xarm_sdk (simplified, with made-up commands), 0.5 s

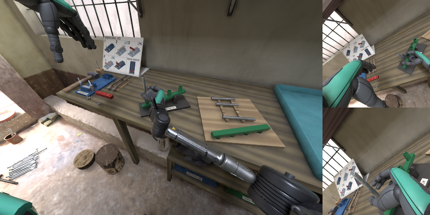R 582 189 964, 53 83 -16, 85 -53 7, 24, tips 15 27 124, 24 66 125, 6 66 125, -10 40 66, -21 39 59. L 439 312 1181, 0 0 -100, -100 0 0, 96, tips 15 12 123, 21 -106 124, 4 -106 125, -13 -107 122, -28 -104 102. Base. Camera 164 19 1258, 73 18 -66, 20 -98 -4
right.set_servo_cartesian([582.2, 188.8, 964.4, 155.9, -79.6, 81.7])
right.set_gripper_position(215)
right.move_thumb(15.3, 27.0, 124.5)
right.move_index(23.7, 66.3, 125.3)
right.move_middle(6.0, 66.3, 125.1)
right.move_ring(-10.2, 40.5, 65.9)
right.move_little(-21.5, 39.0, 59.1)
left.set_servo_cartesian([439.3, 311.8, 1180.6, 179.9, 0.0, -90.0])
left.set_gripper_position(850)
left.move_thumb(15.1, 12.0, 123.1)
left.move_index(21.1, -105.7, 124.2)
left.move_middle(4.0, -106.2, 125.3)
left.move_ring(-12.5, -106.9, 121.5)
left.move_little(-28.1, -104.4, 102.2)
base.move(0.0, 0.0, 0.0)

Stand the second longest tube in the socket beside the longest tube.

right.set_servo_cartesian([571.0, 127.0, 970.1, 159.9, -70.8, 80.2])
right.set_gripper_position(218)
right.move_thumb(15.4, 26.8, 124.4)
right.move_index(23.7, 66.5, 125.3)
right.move_middle(5.8, 66.5, 125.1)
right.move_ring(-10.3, 40.2, 65.9)
right.move_little(-21.1, 39.1, 59.1)
left.set_servo_cartesian([439.2, 311.6, 1180.7, 180.0, 0.0, -90.0])
